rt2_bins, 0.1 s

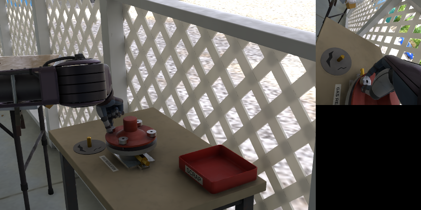R 481 -202 85, 7 -10 -99, 83 56 0, 8, tips 9 26 104, 14 55 105, 6 37 55, -8 34 50, -18 34 45. Base. Camera -300 -1114 613, 68 64 -36, 67 -74 -3

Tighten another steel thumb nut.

0 128 128 128 128 128 114 255 128 128 128 128 128 128 128 128 128 128 128 128 128 129 127 128 128 128
